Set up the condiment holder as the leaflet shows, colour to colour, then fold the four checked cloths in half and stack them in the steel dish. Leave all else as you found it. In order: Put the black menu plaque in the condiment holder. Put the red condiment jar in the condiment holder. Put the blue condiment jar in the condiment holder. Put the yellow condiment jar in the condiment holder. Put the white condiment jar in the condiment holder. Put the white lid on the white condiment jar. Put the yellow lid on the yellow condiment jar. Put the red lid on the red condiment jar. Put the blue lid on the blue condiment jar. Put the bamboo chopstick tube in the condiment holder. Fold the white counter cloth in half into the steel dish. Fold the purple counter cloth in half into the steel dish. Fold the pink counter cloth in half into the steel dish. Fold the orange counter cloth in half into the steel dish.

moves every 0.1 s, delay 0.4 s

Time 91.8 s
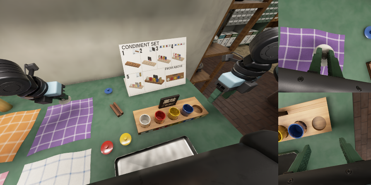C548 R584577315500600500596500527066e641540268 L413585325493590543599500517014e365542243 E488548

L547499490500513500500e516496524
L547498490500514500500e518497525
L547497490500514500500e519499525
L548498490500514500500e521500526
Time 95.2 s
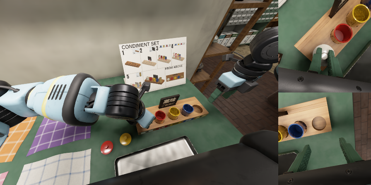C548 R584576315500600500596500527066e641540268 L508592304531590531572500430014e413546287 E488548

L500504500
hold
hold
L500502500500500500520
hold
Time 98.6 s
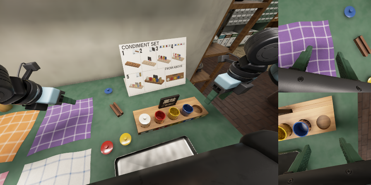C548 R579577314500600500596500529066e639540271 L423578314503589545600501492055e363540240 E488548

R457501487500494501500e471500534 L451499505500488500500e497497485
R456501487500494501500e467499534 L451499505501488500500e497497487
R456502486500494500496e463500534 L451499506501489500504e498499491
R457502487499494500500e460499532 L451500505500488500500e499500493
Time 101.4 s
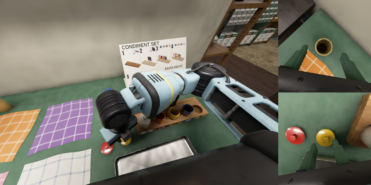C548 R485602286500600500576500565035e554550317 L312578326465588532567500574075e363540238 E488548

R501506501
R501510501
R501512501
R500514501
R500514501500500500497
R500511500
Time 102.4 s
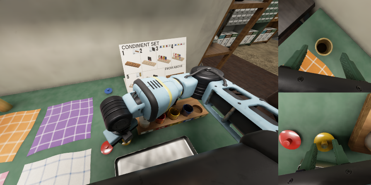C548 R485609287501600500576500565032e555554316 L312579326465588532567500574075e363540238 E488548

hold
R500500500500500501497
hold
R500500500500500500497
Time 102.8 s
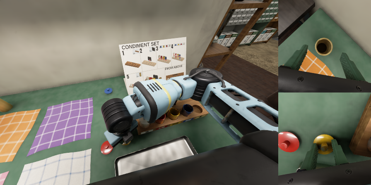C548 R485611287501600500576499565032e556555316 L312579326465588532567500574075e363540238 E488548

hold
R500500500500500500497
hold
R500500500500500500497
hold
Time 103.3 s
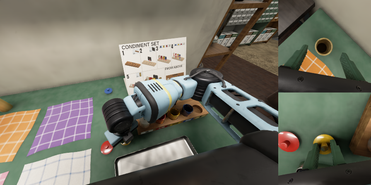C548 R485611287500600500576500565026e556556316 L312579326465588532567500574075e363540238 E488548

R500500500500500500497
hold
R500500500500500500497
hold
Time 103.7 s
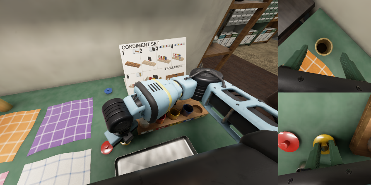C548 R485611287500600500576500565020e556556316 L312579326465588532567500574075e363540238 E488548

R500500500500500500497
hold
R500500500500500500497
hold
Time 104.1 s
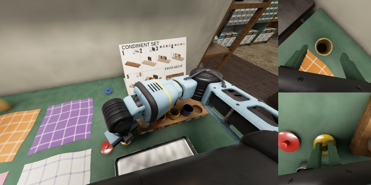C548 R485611287500600500576500565015e556556316 L312579326465588532567500574075e363540238 E488548

hold
R500490500
R501479500
R502467500
R502459501
R503456502
R505458502e503473502
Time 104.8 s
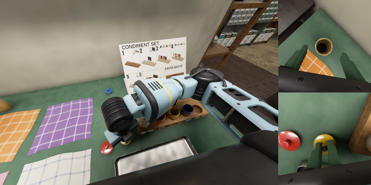C548 R485608287500600500576500565014e556555316 L312579326465588532567500574075e363540238 E488548

R513467506500501499500
R522478510500503499500
R532489515500505500500
R539496518500506500500
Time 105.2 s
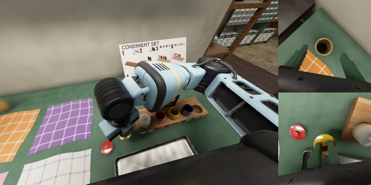C548 R486593287500600500576500565014e556546317 L312579326465588532567500574075e363540238 E488548

R541500519500507500500
R542501519500506500500
R542500519500506499500
R542500519500506499500
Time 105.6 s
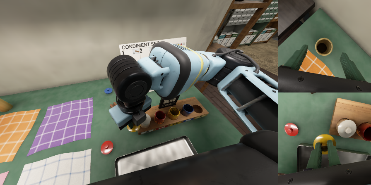C548 R497582292500600500579500561014e566540318 L312578326465588532567500574075e363540238 E488548

R541500519500507499500e546499484
R542500520500507500500e545498480
R542500519500506500500
R541501518500506499500
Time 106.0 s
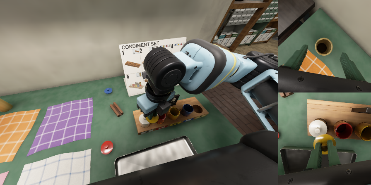C548 R515582300500600500585500553014e587541315 L312578326465588532567500574075e363540238 E488548

R534504516500505499500
R526508513500504500500
R515512507
R506515503
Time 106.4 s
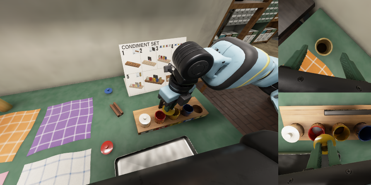C548 R531582307499600500589501546014e607541306 L312578326465588532567500574075e363540238 E488548

R500514500500500499500
R499511500
hold
R500502500
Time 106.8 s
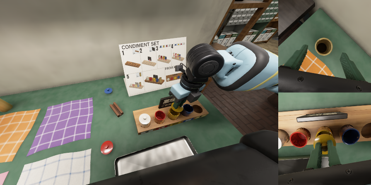C548 R543586313499600500591501541014e617543299 L312578326465588532567500574075e363540238 E488548

hold
hold
R500501500
R500503500
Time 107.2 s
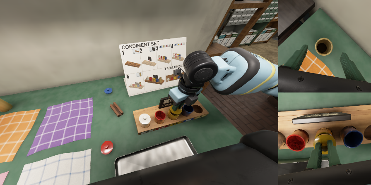C548 R543590313500600500591500541014e617546299 L312578326465588532567500574075e363540238 E488548

R500504499
R500505499
R500506500
R500506500
R500505500
R500504500
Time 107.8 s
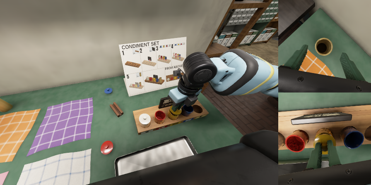C548 R543591313500600500591500541014e617546298 L312578326465588532567500574075e363540238 E488548

hold
hold
hold
R500501500
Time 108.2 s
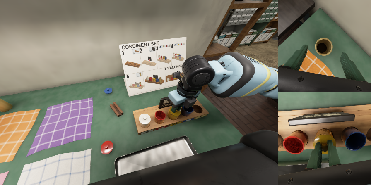C548 R543593313500600500591500541014e617547298 L312578326465588532567500574075e363540238 E488548

R500503500
hold
hold
R500503500500500500520
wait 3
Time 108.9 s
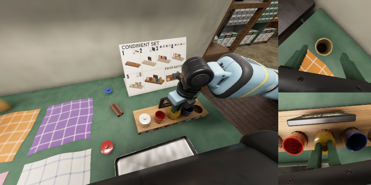C548 R543594313500600500591500541014e617548298 L312578326465588532567500574075e363540238 E488548

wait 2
R500493500
R499482500e499489502
R494473498500499500500
R487472494500498500500
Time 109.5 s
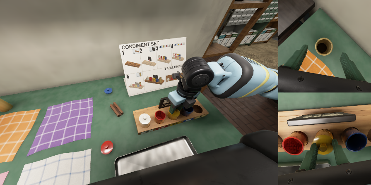C548 R543594313500600500591500541034e617548298 L312578326465588532567500574075e363540238 E488548

R474482488500496500500
R464493483500494500500
R458499481500493500500
R457500480500493500500e456497523
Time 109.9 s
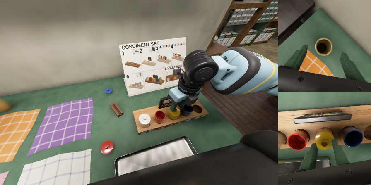C548 R543590313500600500591500541034e616544299 L312578326465588532567500574075e363540238 E488548

R457500480500493500500e454495520
R457499480500493501500
R457499480500493501500
R457501480499492500500
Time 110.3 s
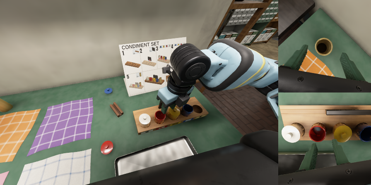C548 R528583306500600500588500548034e603543308 L312579326465588532567500574075e363540238 E488548

R457500481499492500500
R457500481500493501500
R458500480500493501500
R458500480500493501500
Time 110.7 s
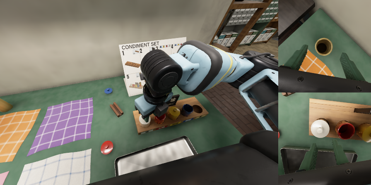C548 R509583298500600500582499557034e582541316 L312579326465588532567500574075e363540238 E488548

R457500480500493501500e452495494
R459502481500493500500e455496492
R465511484500493500500e462503491
R471521487500494501500e472510492
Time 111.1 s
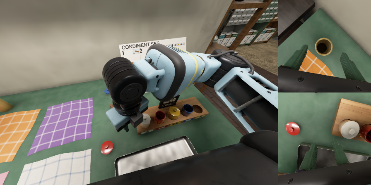C548 R491583289501600500575500566034e560541318 L312579326465588532567500574075e363540238 E488548

R479532492500495501500
R486538495500496501500
R491535497500497501500
R495529498
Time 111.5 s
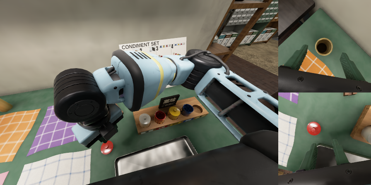C548 R475584282501600500569499573034e541540315 L312578326465588532567500574075e363540238 E488548

R498524499
R500521500
R501517500
R500513500
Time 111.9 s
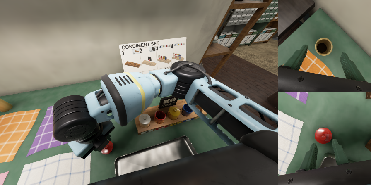C548 R466599279500600500563500577034e535548312 L312578326465588532567500574075e363540238 E488548

R500507500
hold
hold
hold
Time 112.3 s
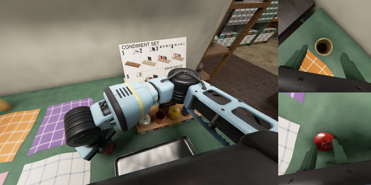C548 R466609279500600500563500578034e535553311 L312578326465588532567500574075e363540238 E488548

R500500500500500500497
hold
R500500500500500500497
hold
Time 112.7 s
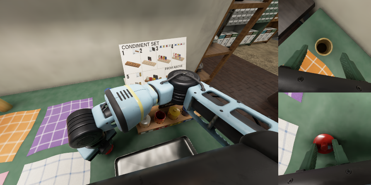C548 R466611279500600500563500578034e535554311 L312578326465588532567500574075e363540238 E488548

R500500500500500500497
hold
R500500500500500500497
hold
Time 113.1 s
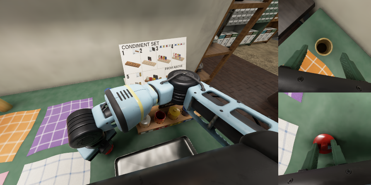C548 R466611279500600500563500578028e535554311 L312578326465588532567500574075e363540238 E488548

R500500500500500500497
hold
R500500500500500500497
hold
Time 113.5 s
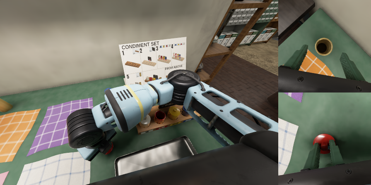C548 R466611279500600500563500578022e535554311 L312578326465588532567500574075e363540238 E488548

R500500500500500500497
hold
R500500500500500500497
hold
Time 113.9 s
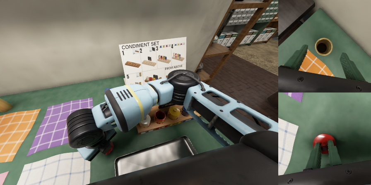C548 R466611279500600500563500578015e535554311 L312578326465588532567500574075e363540238 E488548

hold
R500500500500500500497
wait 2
R500490500
R501479500
R501466501e500479503
R503458501e500474503
R504455502e501474502
R507459503500501499500
R515469508500503499500
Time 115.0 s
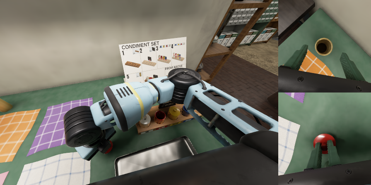C548 R466606279500600500563500578014e535552312 L312578326465588532567500574075e363540238 E488548

R525480513500505500500
R534490518500506500500
R540497520500507500500
R542500521500508500500
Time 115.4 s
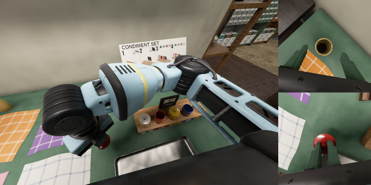C548 R468588280500600500563500577014e536542313 L312578326465588532567500574075e363540238 E488548

R542499522500508499500
R542499522500508499500e550499502
R542500521500508500500e549499498
R542499521500507500500e549501495
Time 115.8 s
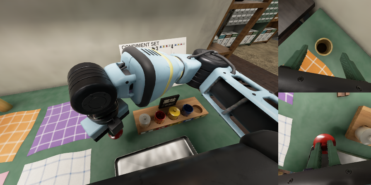C548 R482583286500600500570500572014e551540317 L312579326465588532567500574075e363540238 E488548

R542499521500507499500e547500492
R542499521500508499500
R540500520500508500500
R534504516500506500500
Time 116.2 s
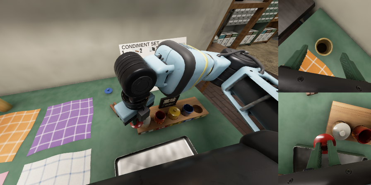C548 R498582294500600500577500564014e572540317 L312579326465588532567500574075e363540238 E488548

R525509512500504499500
R513513507
R504516503500501500500
R500515501
